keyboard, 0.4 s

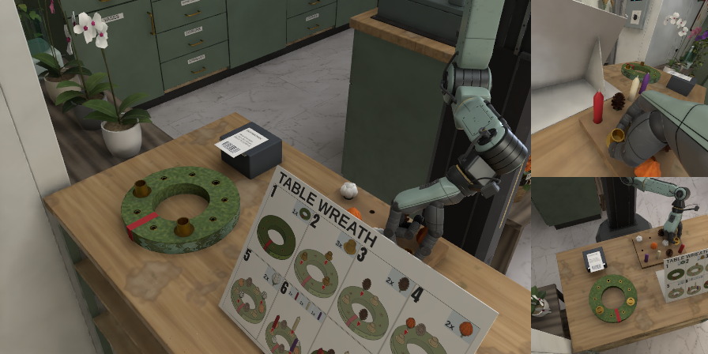R 269 758 728, -15 91 -40, -93 0 36, 10, tips 19 36 148, 21 78 150, 8 52 87, -14 49 78. Camera 810, -1 61 79, 100 1 0

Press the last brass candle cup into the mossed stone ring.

> a4 r35 w2 x10 thumb 1 2 0 index 0 -1 0 middle 0 0 -5 ring 0 0 -3
